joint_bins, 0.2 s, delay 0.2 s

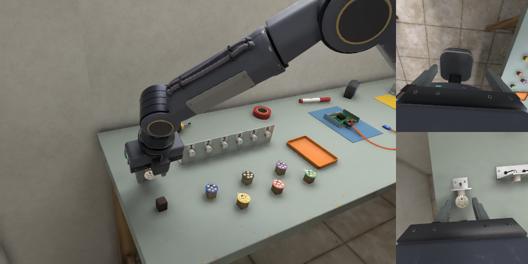R joints 18 58 -28 63 -17 45 71, 526 -564 48, -4 -34 -94, -100 0 4, 46. L joints -48 34 -5 94 -13 67 50, 374 -52 279, 0 0 -100, 0 -100 0, 110. Torso joints 493. Camera 693 -83 512, -42 -72 -56, -89 45 8

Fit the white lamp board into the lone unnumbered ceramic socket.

116 116 125 137 126 136 132 106 128 128 128 128 128 128 128 255 128
